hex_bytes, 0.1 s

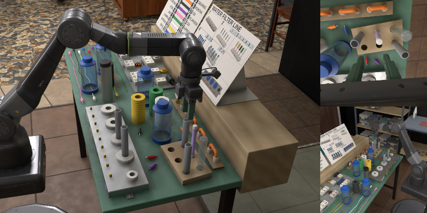R 112 737 1061, 0 100 0, 30 0 -95, 38. Base. Camera 957, 1 56 83, 100 -2 0

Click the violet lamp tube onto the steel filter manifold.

85D84281F800800800A79800800800
